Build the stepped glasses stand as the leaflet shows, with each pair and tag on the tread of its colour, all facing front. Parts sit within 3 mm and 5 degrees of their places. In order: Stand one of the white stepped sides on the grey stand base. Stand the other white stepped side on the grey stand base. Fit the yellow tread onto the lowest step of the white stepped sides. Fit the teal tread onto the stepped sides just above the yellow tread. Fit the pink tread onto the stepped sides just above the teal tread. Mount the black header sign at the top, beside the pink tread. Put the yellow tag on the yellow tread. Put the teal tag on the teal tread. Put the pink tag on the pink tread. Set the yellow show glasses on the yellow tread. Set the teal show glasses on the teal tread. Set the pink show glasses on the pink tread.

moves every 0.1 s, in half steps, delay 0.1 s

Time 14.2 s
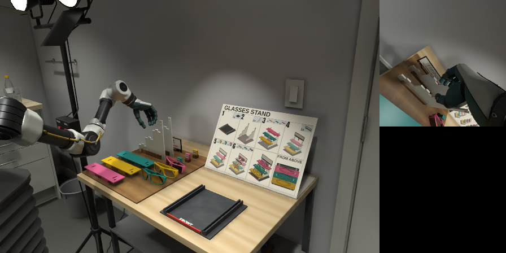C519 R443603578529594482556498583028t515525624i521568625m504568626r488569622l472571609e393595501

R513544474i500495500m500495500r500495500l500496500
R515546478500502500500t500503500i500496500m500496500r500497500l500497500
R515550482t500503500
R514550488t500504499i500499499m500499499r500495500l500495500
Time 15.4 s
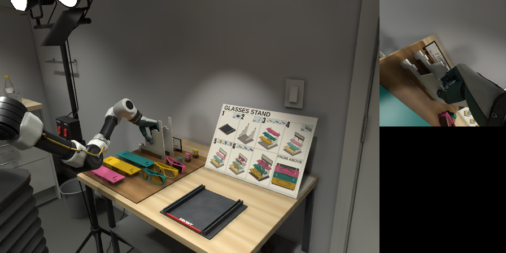C519 R449622572529594482557498582003t515536625i521554626m504553626r488551622l473553609e397605491

Rt500505498i500498499m500499499r500497500l500497500
Rt501510496i500496498m500499498
Rt502515494i499493496m500497497
Rm500497498r500497499
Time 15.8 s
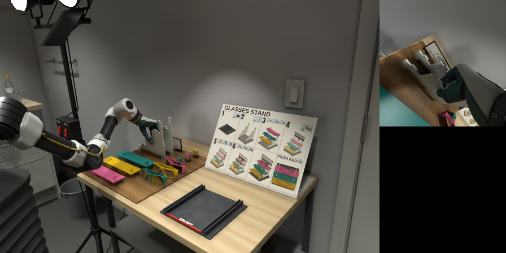C519 R449622572529594482557499582000t515537624i521554625m504552625r487550623l472550609e397605491

Rt501514495i499492497m500496499r501496498l500499500
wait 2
R497472499
R498450497
R501434495498494501500
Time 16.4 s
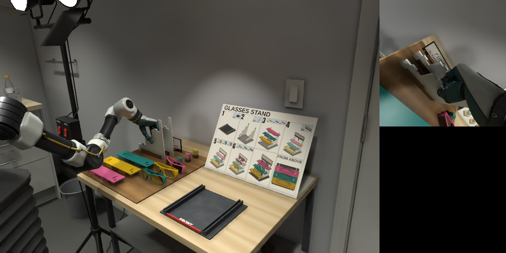C519 R449618572529594482556499583000t515537624i521553625m504552625r487549622l472549609e397603492

R504434491496488505500
R512442484492476507500
R516448479489466509500
R516456475485456511500
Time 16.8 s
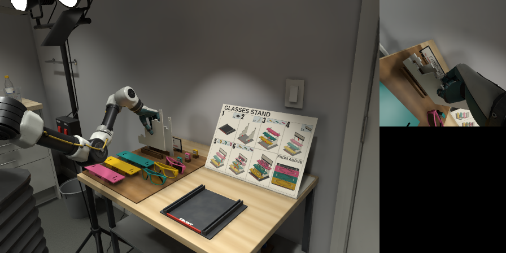C519 R451608570528594481543505590000t515537624i521554626m504551625r488548622l472549609e404599492

R513454474485448511500
R507456473489446509500
R505456472490446506500
R500460472490450503500
